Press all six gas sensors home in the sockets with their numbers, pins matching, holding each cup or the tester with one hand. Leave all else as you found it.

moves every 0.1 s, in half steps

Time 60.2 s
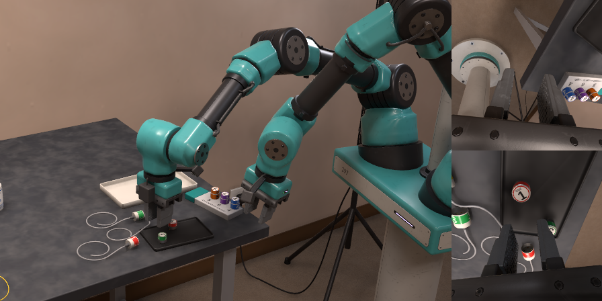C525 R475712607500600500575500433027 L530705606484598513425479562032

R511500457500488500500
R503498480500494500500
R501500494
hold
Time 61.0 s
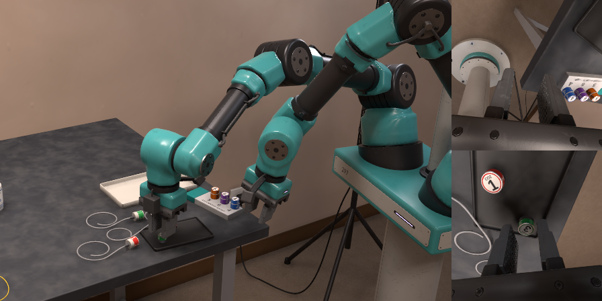C525 R478715599500600500580500441027 L530705606484598514425479562032

R500522500500500500473
R500514500
hold
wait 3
R500500500
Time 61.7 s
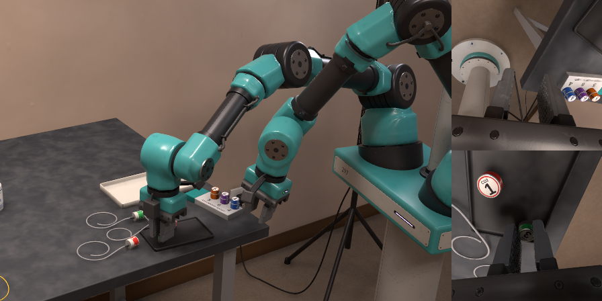C525 R478717599500600500580500441018 L530705606484598514425479562032

R500484502
R499464504496500497500 L498500502
R495448517486508490500 L483502505498504498500
R488448538471516479500 L460506508495508495500
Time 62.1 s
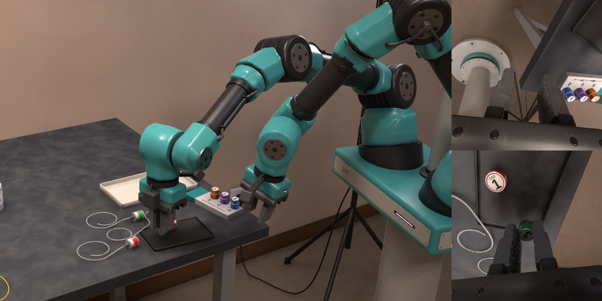C525 R478712599501600498580498440018 L530705607484598513425479563032

R480466560456526471500 L431510515491514490500
R476484573447536467500 L407512521490516488500
R473490581442544468500 L389514524490518488500
R474490585442552470500 L376514526488518488500
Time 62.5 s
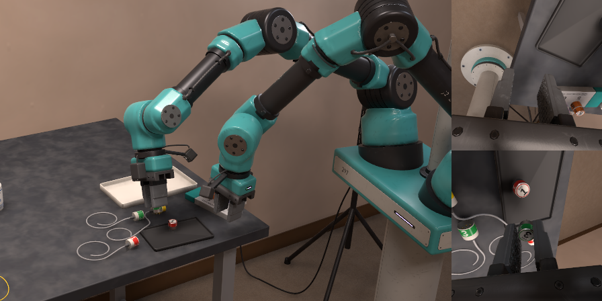C525 R473706612517592463561461431018 L514707610493599509431489571032

R474492585448556473500 L374516528490518488500
R472492585453560476500 L376516528491516490500
R473490579461560479500 L382514525493512495500
R476492575466560482500 L389514524494510497500
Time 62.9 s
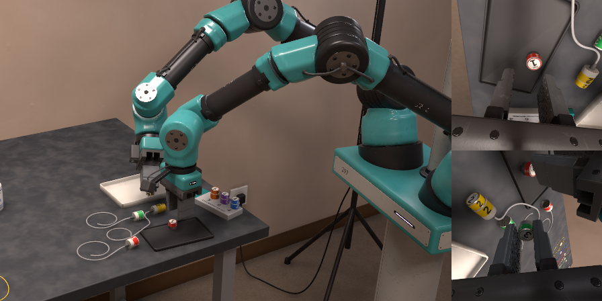C525 R468704630507568427522428434018 L487710616502600502440499580032

R479494567474556484500 L399514520498508500500
R480496562482552485500 L408512519500506502500
R483494554488546488500 L418510517499504504500
R489496541491534490500 L439508512499502506500
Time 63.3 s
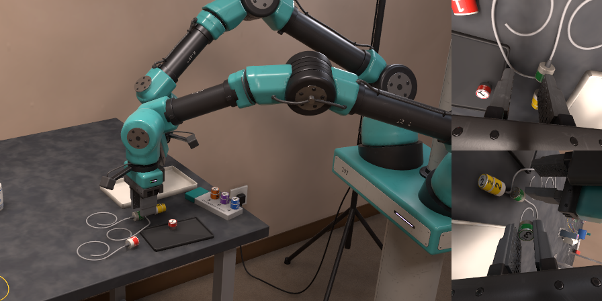C525 R463702644482555419488417446018 L465713621503600501444501583032

R492498527493522493500 L460506508
R496500512496510497500 L479502503499500504500
hold
hold
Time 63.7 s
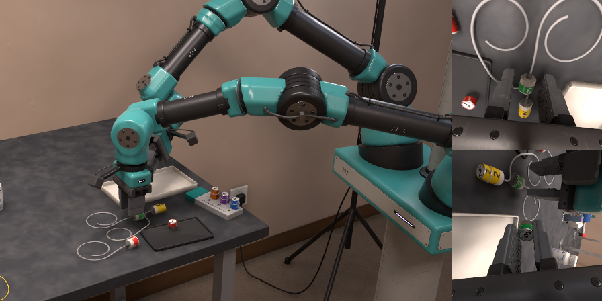C525 R461702648472553420477415452018 L458714622500600500445500583032

L500500500
L500502502500502500500
L499512506500506500500
L499522508500506500500
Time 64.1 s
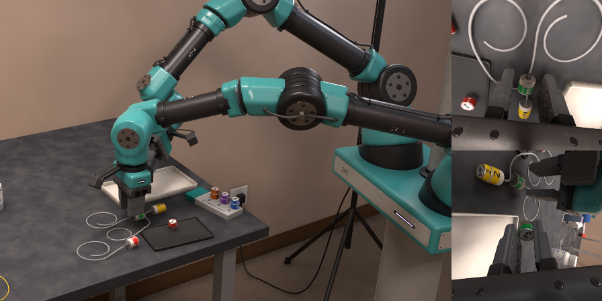C525 R461702648472553420477415452018 L458715623500600500447500585032

L499528506500504500500
L500528502
L500524500
L500518500500500500468
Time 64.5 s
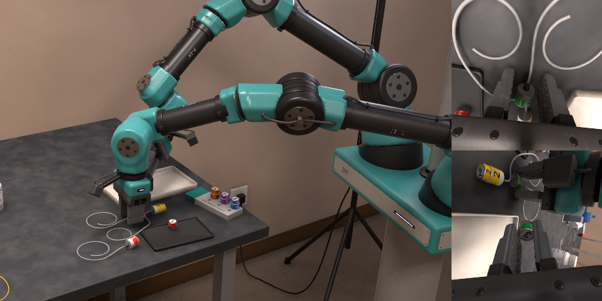C525 R461702648472553420477415452018 L458721624500600500448500586032

L500510500
hold
hold
hold
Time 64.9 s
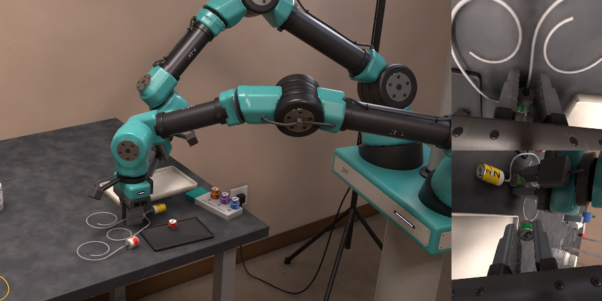C525 R461702648472553420477415452018 L458722624500600500448500586021

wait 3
R503500496498502498500 L500496500
R511500482491504494500 L500480500500498500500
R523502461484506489500 L502466500504490499500
R534506443475510482500 L511468498515472494500
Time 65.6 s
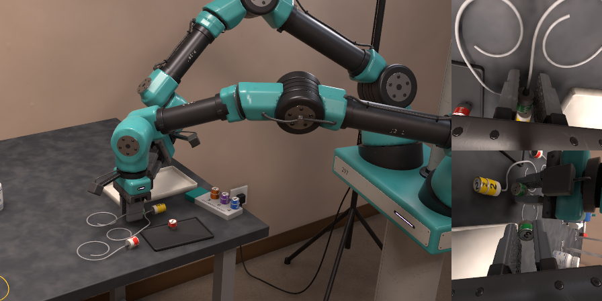C525 R464702644472549418472414458018 L458718624500600501445499584021

R537506437471512479500 L519478495524454492500
R529504448476510484500 L523478494529442486500
R520502467486506490500 L525478494531438483500
R509500485493504495500 L523484494529444483500
